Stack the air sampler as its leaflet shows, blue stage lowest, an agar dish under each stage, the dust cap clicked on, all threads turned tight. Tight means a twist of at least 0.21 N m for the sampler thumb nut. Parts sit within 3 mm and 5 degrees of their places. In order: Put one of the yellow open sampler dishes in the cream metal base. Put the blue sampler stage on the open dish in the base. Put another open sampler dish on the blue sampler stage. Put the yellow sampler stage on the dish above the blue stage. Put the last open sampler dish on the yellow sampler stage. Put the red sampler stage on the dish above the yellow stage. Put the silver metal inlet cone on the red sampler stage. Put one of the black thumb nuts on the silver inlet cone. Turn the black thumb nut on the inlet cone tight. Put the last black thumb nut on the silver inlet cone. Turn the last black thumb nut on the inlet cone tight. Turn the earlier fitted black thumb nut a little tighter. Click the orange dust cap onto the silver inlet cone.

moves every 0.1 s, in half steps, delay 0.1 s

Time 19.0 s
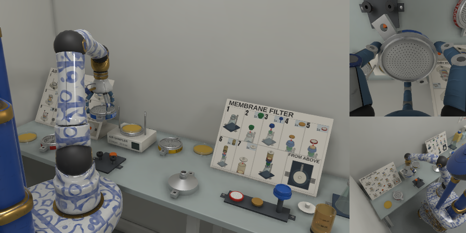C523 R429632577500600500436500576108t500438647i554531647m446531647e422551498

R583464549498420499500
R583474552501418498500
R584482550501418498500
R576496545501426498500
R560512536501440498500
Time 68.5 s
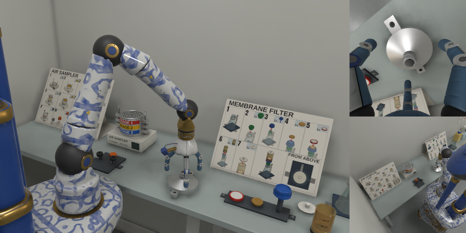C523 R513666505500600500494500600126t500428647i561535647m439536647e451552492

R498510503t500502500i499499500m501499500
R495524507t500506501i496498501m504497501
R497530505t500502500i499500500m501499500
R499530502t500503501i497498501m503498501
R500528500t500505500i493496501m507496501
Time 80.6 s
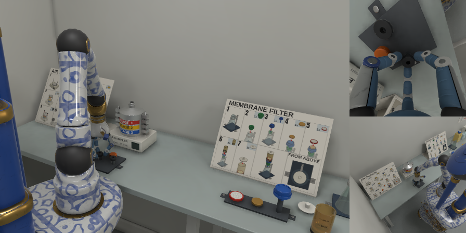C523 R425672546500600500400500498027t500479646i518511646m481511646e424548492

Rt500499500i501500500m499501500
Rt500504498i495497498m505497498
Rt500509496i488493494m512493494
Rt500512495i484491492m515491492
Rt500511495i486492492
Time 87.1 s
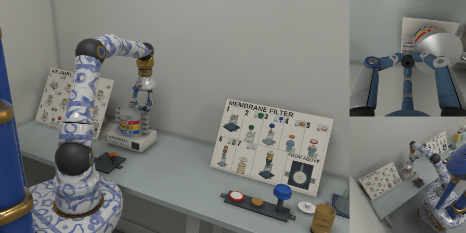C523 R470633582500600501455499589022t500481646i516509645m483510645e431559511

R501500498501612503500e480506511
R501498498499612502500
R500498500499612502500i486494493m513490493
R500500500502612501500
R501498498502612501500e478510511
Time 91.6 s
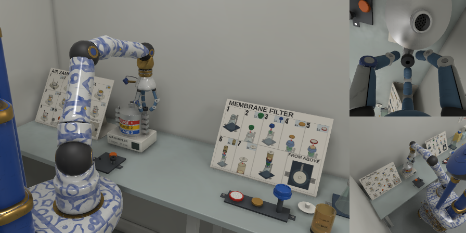C523 R470633582499600501551500586036t500474646i523513646m478513646e427561514

R500500500501388498500
R502500501501388498500
R500500500498388499500
R500498500498388499500e513496495
R500500500501388498500
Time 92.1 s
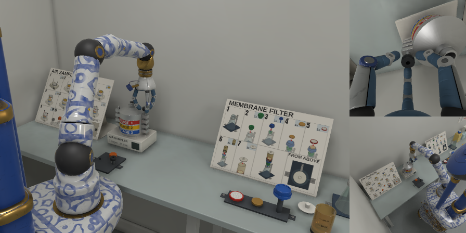C523 R471633582499600501452499588036t500474646i523513646m478513646e432559512

R498500499501388498500
R501500498500390500500
R500500500498390499500
R500500500499388497500e512498493
R500498500501388498500
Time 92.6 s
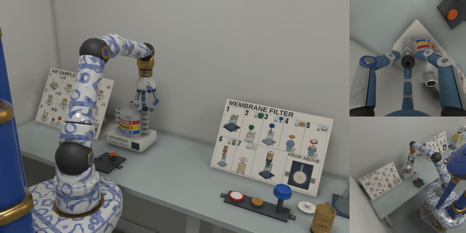C523 R471633582500600501400500503036t500474646i523513646m478513646e436558509

R500500500501388498500
R500500500501392498500t500502500i498499500m502499500
R500500500500408500500t500504500i497498500m504498500
R500498500500428500500i497498500
R500500500500458500500t500504500i497498500m504498500
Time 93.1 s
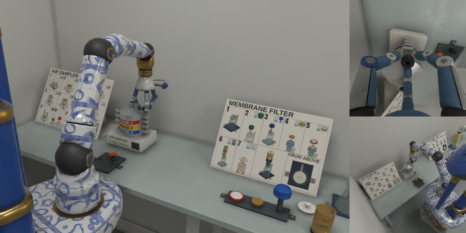C523 R471633582499600501435500424030t500478646i520512646m481511647e440557508

Rt500504500i496498500m504497500
Rt500504500m504497500
Rt500499500i496498500m500500499
R501500498500506500500t500503499i497498499m505497498
R501500498500528500500t500509496i490494495m512493494e488500504
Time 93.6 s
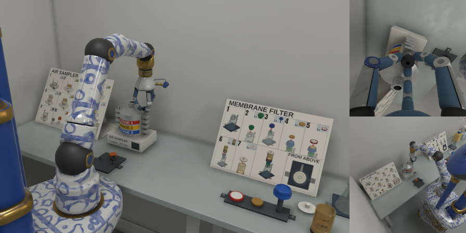C523 R470633582499600501439500421025t500479647i517510647m482510647e441557507

R500500500500554500500t500512495i488493493m515491492
R500498500500582500500
R501498498499602502500t500510496i487495494m513492493
R501498498499610502500t500511495i485494493m515490492
R501498498499612502500t500513494i484493492m517489491
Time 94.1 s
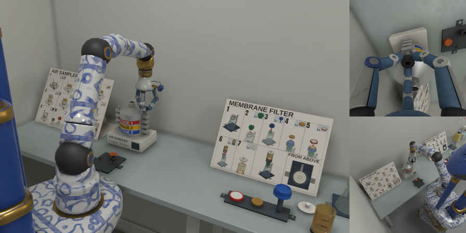C523 R470633582499600501401499486022t500482646i517509646m483510646e437557509

R500498500500612500500t500514493i482492490m519488489
R500498500500612500500e479504510
R501498498502612501500m518488489
R500498500501612503500t500513494
R500498500501612503500
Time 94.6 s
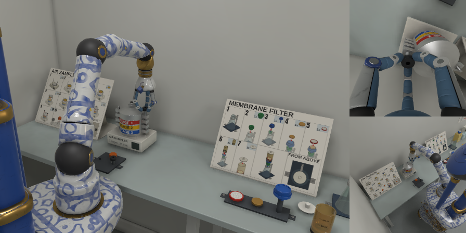C523 R471633582499600501437499578022t500482646i517509646m484510646e433558511

R500498500499612502500
R500498500500612500500e477508513
R500498500500612500500
R500498500501612503500
R500498500501612503500
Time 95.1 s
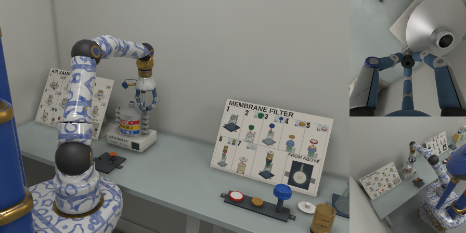C523 R470633582499600501535499594022t500482646i517509646m484509646e428560514

R500498500502612501500
R500496500500612500500i481493490e477512513
R501496498499612502500
R501498498501612503500
R501498498502612501500e477512513
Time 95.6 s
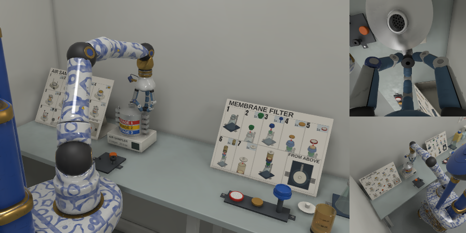C523 R470633582499600501600501507022t500482646i517509646m484509646e422563517

R500496500500612500500
R500496500500612500500
R501496498502612501500
R501496498502612501500e478520519
R501496498499612502500
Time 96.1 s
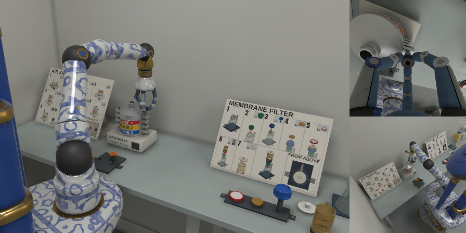C523 R470634582499600501565502424022t500482646i517509646m483509646e416567521

R501496498499612502500
R501496498500612500500
R500496500500612500500
R500496500502608501500t500511495i486495493m514492493e482524519
R501496498502592501500t500503499i495498498m505497498
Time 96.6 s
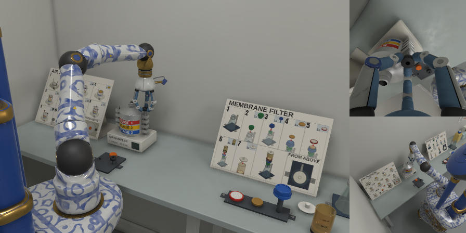C523 R471634582499600501468501405022t500482646i516509646m483509646e412573526

R499496497500572500500t500499500i501500500m499500500
R499496497500542500500t500498500i501500500
R500498500t500498500i501501500m499500500
Rt500498499i502502499m498501499
R500500500t500496500i504503500m496502500
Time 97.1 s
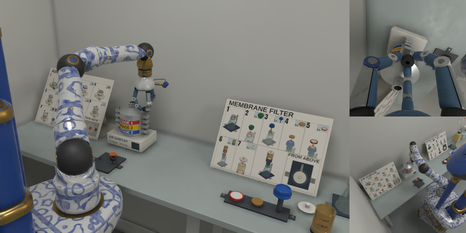C523 R471633582500600501438501421027t500478646i519510646m481510647e410575527

Rt500496500m496502500
R500500500499496502500
R500500500500472500500m499501500
R500500500500444500500t500499500
R501498498498418499500i500501500
